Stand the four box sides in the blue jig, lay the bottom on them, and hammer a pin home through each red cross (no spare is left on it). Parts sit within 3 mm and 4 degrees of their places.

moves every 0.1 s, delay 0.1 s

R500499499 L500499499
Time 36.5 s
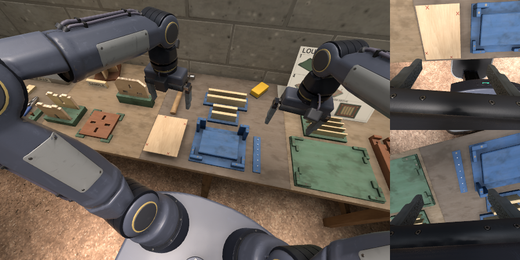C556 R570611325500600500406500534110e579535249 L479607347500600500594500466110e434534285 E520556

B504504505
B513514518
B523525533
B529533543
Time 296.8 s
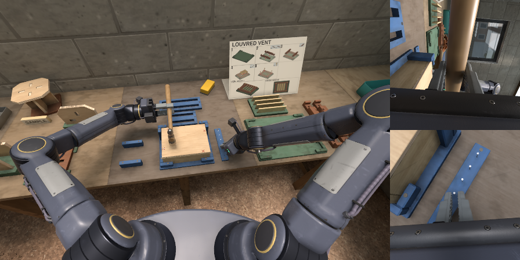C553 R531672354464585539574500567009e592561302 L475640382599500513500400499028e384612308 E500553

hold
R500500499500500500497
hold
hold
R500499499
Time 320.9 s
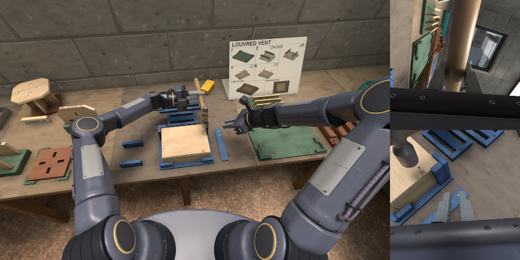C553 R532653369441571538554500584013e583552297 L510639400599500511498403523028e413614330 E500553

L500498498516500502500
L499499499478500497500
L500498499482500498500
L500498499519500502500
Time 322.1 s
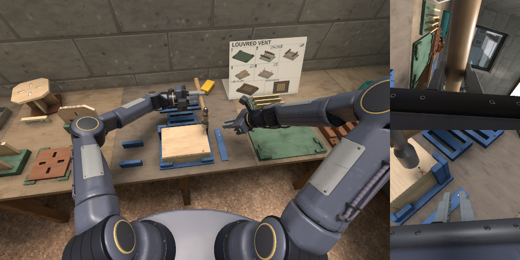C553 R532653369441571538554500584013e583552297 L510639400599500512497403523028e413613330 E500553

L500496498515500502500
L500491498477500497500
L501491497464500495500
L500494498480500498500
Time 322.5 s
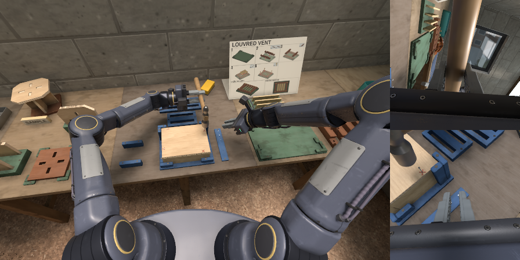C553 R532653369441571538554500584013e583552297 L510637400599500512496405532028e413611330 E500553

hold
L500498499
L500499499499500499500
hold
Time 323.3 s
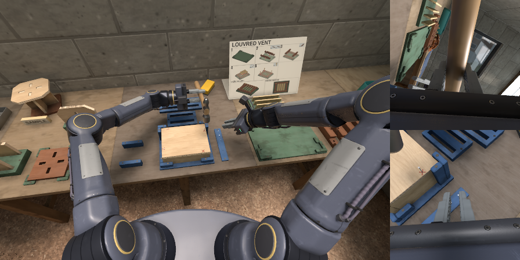C553 R532653369441571538554500584013e583552297 L511635399599500513496405531027e412610329 E500553

L498515504534500504500
L500497498499500499500e499503499
L502480493473500496500e496484497
L500497498499500500500e500501501
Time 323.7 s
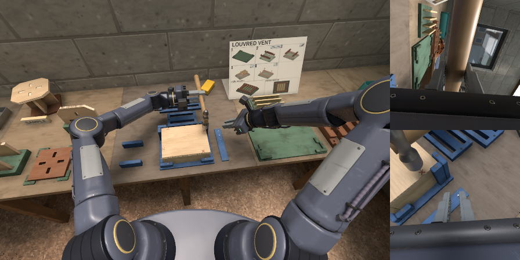C553 R532653369441571538554500584013e583552297 L511635399599499512496403522028e411612329 E500553

L498515503523500503500
L500497498499500500500
L503477492474500496500
L500498497499500500504
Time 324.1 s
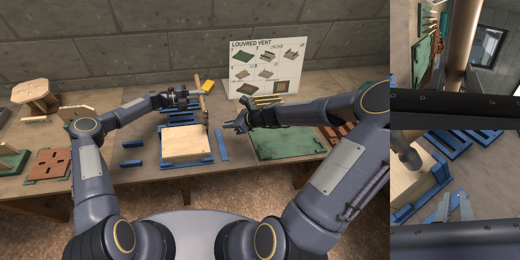C553 R532653369441571538554500584013e583552297 L511634398599499512496403522028e411611329 E500553

L497521504523500503500
L500496498499500500504
L504470490474500496500
L500497497499500500504
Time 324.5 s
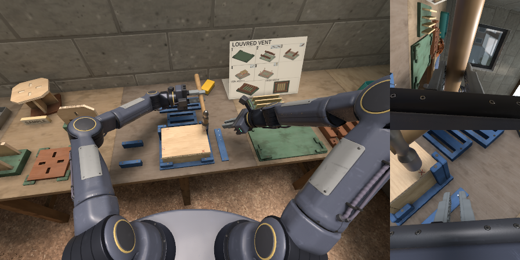C553 R532653369441571538554500584013e583552297 L511632398599499512497403522028e411610328 E500553

L496526506522500503500
L500497499499500500504
L505464489475500497504
L501497497500500500504
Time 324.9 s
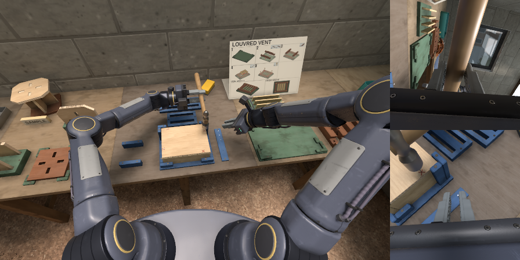C553 R532653369441571538554500584013e583552297 L511631397599500512497403523029e410608328 E500553

L495532507523500503500
L499499498499500499504
L505459487475500496504
L501497496501500500504
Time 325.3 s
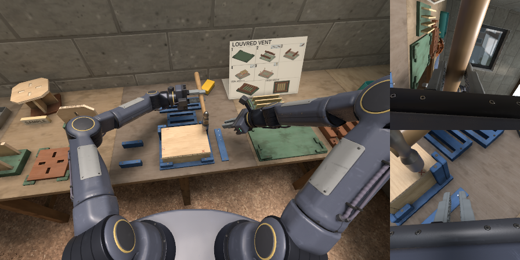C553 R532653369441571538554500584013e583552297 L512629396599499512497403523029e410607327 E500553

L494540510524500503500
L499506501500500500504
L505460487476500497504
L501495495500500501504
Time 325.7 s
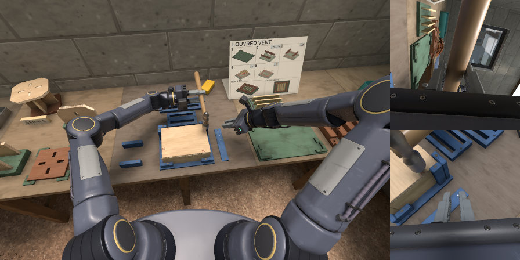C553 R532653369441571538554500584013e583552297 L512630396599499512497402521030e410608327 E500553

L494539509522500503500
L499505501498500499504
L505461487475499496504
L501495495500500501504
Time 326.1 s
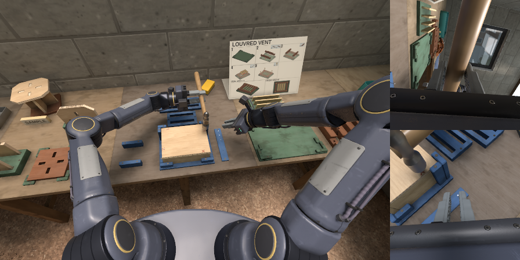C553 R532653369441571538554500584013e583552297 L512629396599499513497403522030e409607327 E500553

L493547513523500503500
L494534515499500499504e511530506
L499493504469500496504
L502481497473500497500
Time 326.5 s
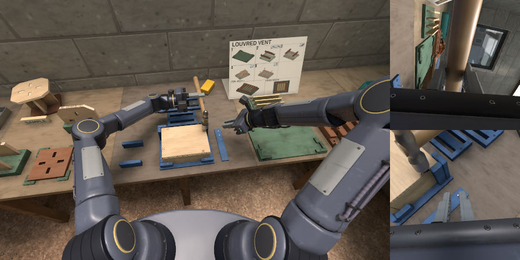C553 R532653369441571538554500584013e583552297 L510639400599499512496403525027e412615329 E500553

L501491497488500499500
L500499499497500499504
hold
hold
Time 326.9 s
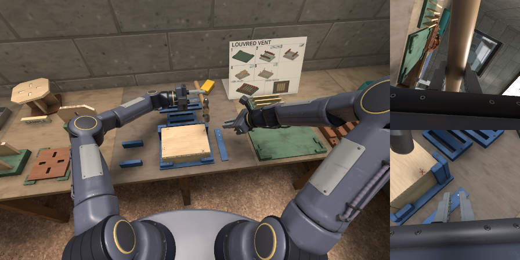C553 R532653369441571538554500584013e583552297 L510637400599499512495406534027e412613329 E500553

hold
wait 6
L497499499501500500490
L494499499505500501500
L490499499510500502500
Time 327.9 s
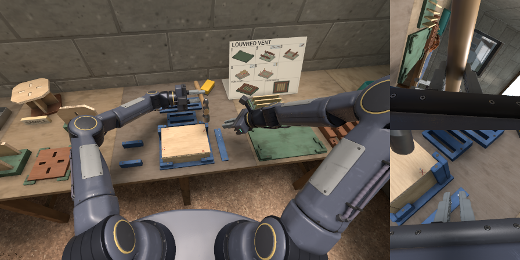C553 R532653369441571538554500584013e583552297 L510637400599500512496405532027e411613329 E500553

L488499499514501502500
L488500499515501502500
L489503499514501501500
L493509499508500501500
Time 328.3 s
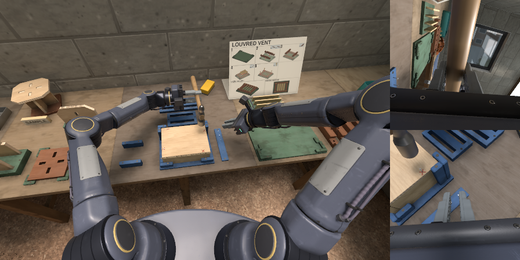C553 R532653369441571538554500584013e583552297 L505638400599501511499401510027e409614328 E500553

L495514499503500500500
L498512499
L499508499500500500510
L500503499500500500506
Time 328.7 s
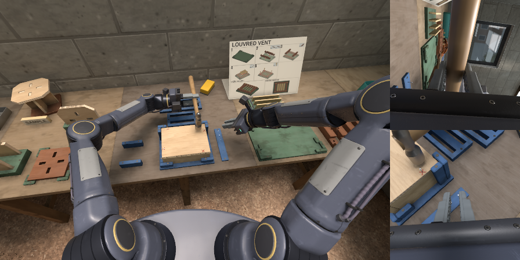C553 R532653369441571538554500584013e583552297 L503643400599500511500400503027e409618328 E500553

hold
hold
L500499498
hold
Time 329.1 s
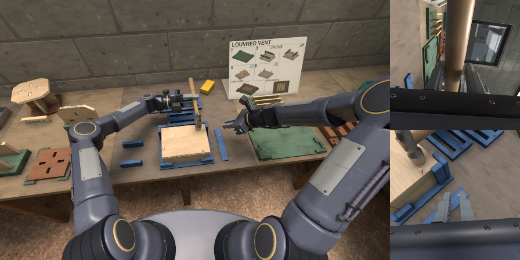C553 R532653369441571538554500584013e583552297 L503644400599500511500400503033e410618328 E500553

hold
hold
L500499498
L500499493
L500499487
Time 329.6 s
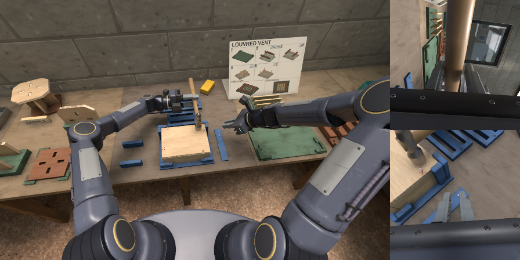C553 R532653369441571538554500584013e583552297 L503644399599500511500400504033e409618328 E500553

L501498482501499500500
L501498479
L501499478501500500500
L501499478502500501500
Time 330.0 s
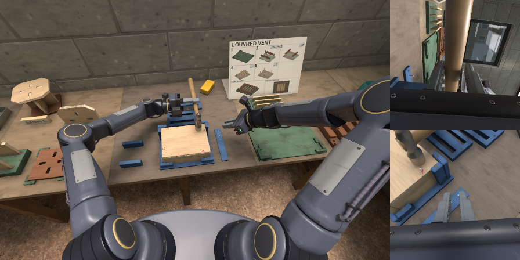C553 R532653369441571538554500584013e583552297 L504644391599500512500400503033e402617324 E500553

L501499478
L501499479501499500500
L501499480
L501498484501500500500
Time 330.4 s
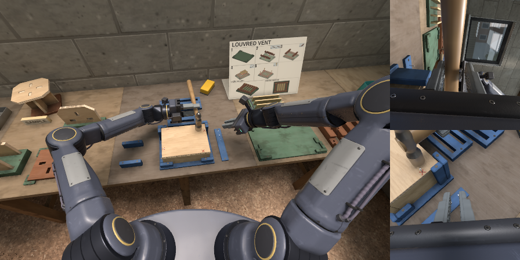C553 R532653369441571538554500584013e583552297 L504644383599500513500400501033e397617320 E500553

L500499490
hold
hold
L500498499500500500467
hold
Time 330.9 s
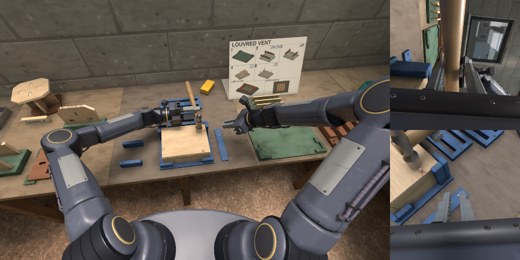C553 R532653369441571538554500584013e583552297 L504644381599501513501400500033e395617319 E500553

hold
hold
hold
hold
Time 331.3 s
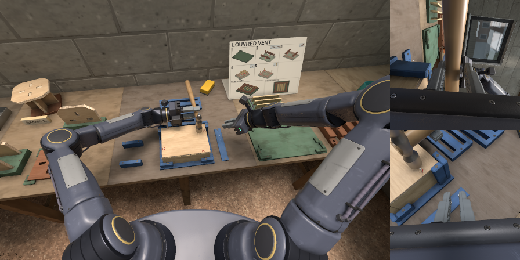C553 R532653369441571538554500584013e583552297 L504644381599501513501400500023e395617319 E500553

hold
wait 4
L500494499
L500488499
L501479499
